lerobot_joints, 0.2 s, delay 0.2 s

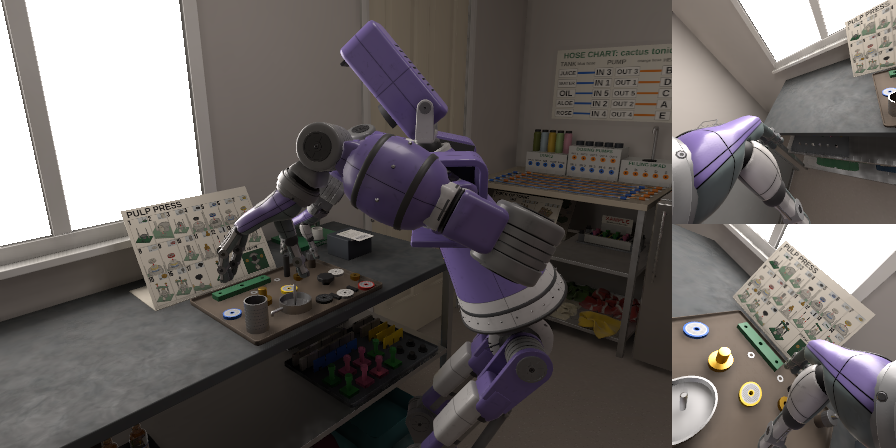R joints 128 49 -117 134 -133 83 -70, 447 -159 123, 0 -1 -100, 96 -29 0, 96, tips 16 -9 124, 21 103 125, 4 104 125, -12 103 121. L joints 115 113 -60 122 96 -78 17, 329 452 322, 0 0 -100, -100 -9 0, 96, tips 15 12 123, 21 -106 124, 4 -106 125, -13 -107 122. Torso joints 432. Base. Camera 80 1129 611, 19 -94 -29, -98 -18 -3
{"right_j1.pos": 128.0, "right_j2.pos": 48.6, "right_j3.pos": -116.9, "right_j4.pos": 133.8, "right_j5.pos": -133.0, "right_j6.pos": 82.5, "right_j7.pos": -70.5, "right_grip.pos": 100, "right_thumb_x.pos": 15.5, "right_thumb_y.pos": -9.5, "right_thumb_z.pos": 123.9, "right_index_x.pos": 21.0, "right_index_y.pos": 103.4, "right_index_z.pos": 125.0, "right_middle_x.pos": 4.2, "right_middle_y.pos": 103.7, "right_middle_z.pos": 125.5, "right_ring_x.pos": -12.5, "right_ring_y.pos": 103.4, "right_ring_z.pos": 121.4, "left_j1.pos": 114.6, "left_j2.pos": 113.4, "left_j3.pos": -60.0, "left_j4.pos": 122.5, "left_j5.pos": 96.2, "left_j6.pos": -78.4, "left_j7.pos": 16.6, "left_grip.pos": 100, "left_thumb_x.pos": 15.1, "left_thumb_y.pos": 12.0, "left_thumb_z.pos": 123.1, "left_index_x.pos": 21.1, "left_index_y.pos": -105.7, "left_index_z.pos": 124.2, "left_middle_x.pos": 4.0, "left_middle_y.pos": -106.2, "left_middle_z.pos": 125.3, "left_ring_x.pos": -12.5, "left_ring_y.pos": -106.9, "left_ring_z.pos": 121.5, "t1.pos": 432.5, "forward.pos": 0.0, "left.pos": 0.0, "turn_left.pos": 0.0}

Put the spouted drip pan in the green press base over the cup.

{"right_j1.pos": 123.4, "right_j2.pos": 39.4, "right_j3.pos": -117.6, "right_j4.pos": 131.8, "right_j5.pos": -139.4, "right_j6.pos": 74.8, "right_j7.pos": -75.3, "right_grip.pos": 100, "right_thumb_x.pos": 15.5, "right_thumb_y.pos": -9.4, "right_thumb_z.pos": 124.0, "right_index_x.pos": 21.0, "right_index_y.pos": 102.8, "right_index_z.pos": 125.4, "right_middle_x.pos": 4.2, "right_middle_y.pos": 103.8, "right_middle_z.pos": 125.6, "right_ring_x.pos": -12.5, "right_ring_y.pos": 103.4, "right_ring_z.pos": 121.3, "left_j1.pos": 114.5, "left_j2.pos": 113.5, "left_j3.pos": -60.6, "left_j4.pos": 122.6, "left_j5.pos": 96.0, "left_j6.pos": -78.0, "left_j7.pos": 16.6, "left_grip.pos": 100, "left_thumb_x.pos": 15.1, "left_thumb_y.pos": 12.0, "left_thumb_z.pos": 123.1, "left_index_x.pos": 21.1, "left_index_y.pos": -105.7, "left_index_z.pos": 124.2, "left_middle_x.pos": 4.0, "left_middle_y.pos": -106.2, "left_middle_z.pos": 125.3, "left_ring_x.pos": -12.5, "left_ring_y.pos": -106.9, "left_ring_z.pos": 121.5, "t1.pos": 434.4, "forward.pos": -0.2, "left.pos": 0.2, "turn_left.pos": 0.0}
